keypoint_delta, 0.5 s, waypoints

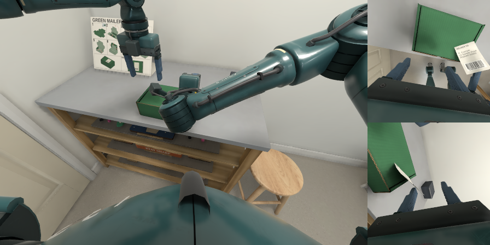R 36 249 392, 23 29 93, 6 -96 28, 61. L -130 231 441, 0 100 0, 96 0 -27, 90. Base. Head 3 47. Camera 435, 0 73 68, 100 0 0

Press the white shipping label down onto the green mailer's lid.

R532485514440528477425575493 L500500500 B500500500
